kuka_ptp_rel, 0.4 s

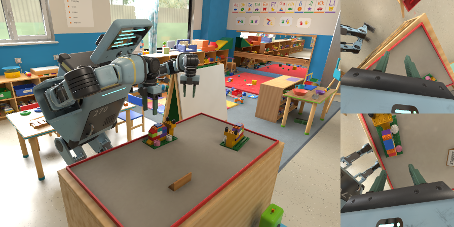R joints 145 20 -91 104 -65 92 11, 422 -35 202, 1 0 -100, 96 -28 0, 60. L joints 130 73 -79 116 102 -107 -22, 421 372 165, 0 0 -100, 93 38 0, 42. Torso joints 368. Base. Camera 1005 -842 598, -47 80 -38, 86 51 2

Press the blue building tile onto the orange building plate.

END
